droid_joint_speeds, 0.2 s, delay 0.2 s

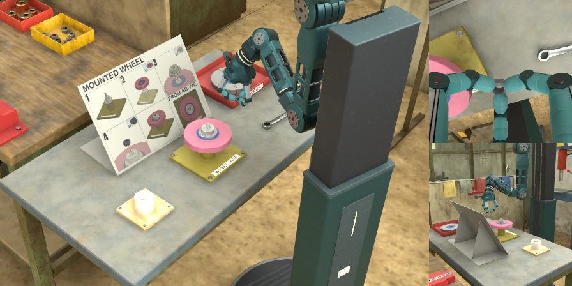R joints 4 -6 131 34 -99 134, 354 41 143, 0 0 -100, -57 -82 0, 14, tips 0 -17 135, 12 7 136, -13 7 136. Torso joints 813. Base. Camera -1026 1017 1392, 64 -41 -65, -53 -85 1

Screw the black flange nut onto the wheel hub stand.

[-0.94, 0.02, -0.01, -0.30, 0.20, 0.35, 1.00, 0.000, 0.000, 0.000, 0.000, 0.000, 0.000, 0.000, 0.000, 0.000, 0.000, 0.000, 0.000, 0.00]
